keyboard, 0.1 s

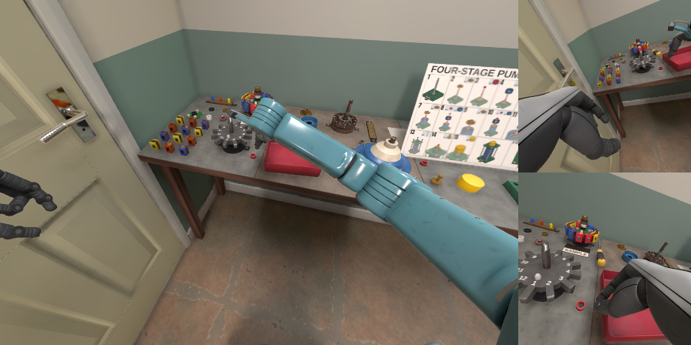R 0 395 512, -33 92 22, 56 0 83, 0, tips 15 40 125, 16 54 126, 6 44 74. L -357 279 170, 34 94 7, 20 0 -98, 19, tips 15 -23 124, 15 -70 125, 7 -43 74. Base. Camera 481, 0 72 70, 100 0 0

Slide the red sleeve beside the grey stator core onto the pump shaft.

R> a1 f5 w3 q1 z12 thumb 0 -6 0 index -1 8 0
